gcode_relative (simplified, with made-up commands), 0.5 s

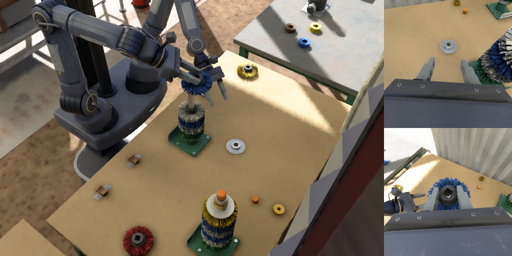R 479 -32 1117, 66 49 -57, 59 -81 0, 37. L 468 139 860, 72 -31 -62, -39 -92 0, 55. Base. Camera 971 -731 1894, -37 52 -77, 81 59 0

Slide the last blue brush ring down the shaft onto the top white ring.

T1 G91 G1 X-35.3 Y23.9 Z-6.4 A-0.1 B0.1 C2.9 S25.2
